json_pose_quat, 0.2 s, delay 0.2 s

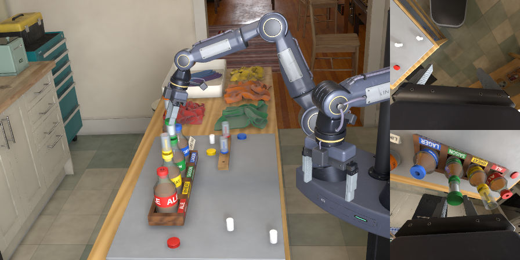R 378 -598 1132, 32 -14 -94, 39 92 0, 39. L 429 120 1189, 0 0 -100, 0 100 0, 110. Base. Camera 1246 708 1829, -54 -72 -43, -77 63 -9
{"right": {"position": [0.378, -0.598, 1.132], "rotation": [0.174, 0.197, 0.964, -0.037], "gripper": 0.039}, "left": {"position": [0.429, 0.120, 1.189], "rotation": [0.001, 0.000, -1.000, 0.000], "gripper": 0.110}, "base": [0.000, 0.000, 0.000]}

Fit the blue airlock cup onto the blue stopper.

{"right": {"position": [0.378, -0.597, 1.131], "rotation": [0.171, 0.196, 0.965, -0.035], "gripper": 0.056}, "left": {"position": [0.429, 0.119, 1.189]}, "base": [0.000, 0.000, 0.001]}
